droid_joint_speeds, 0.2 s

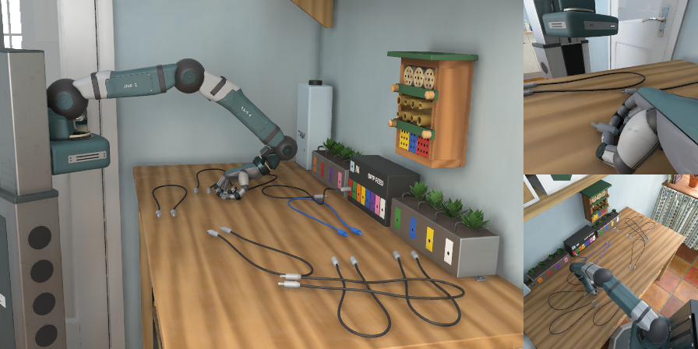R joints 33 73 60 100 -126, 408 -268 -4, -62 -18 -76, -29 96 1, 2, tips 19 35 106, 18 59 107, 6 44 71. Torso joints 649. Base. Camera -734 -1617 479, 67 71 -22, 73 -69 2

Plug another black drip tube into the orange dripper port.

[0.02, 0.40, -0.75, 0.53, 0.09, 1.00, 0.000, 0.000, 0.000, 0.000, 0.000, 0.000, 0.000, 0.000, -0.006, 0.000, 0.000, 0.000, 0.00]
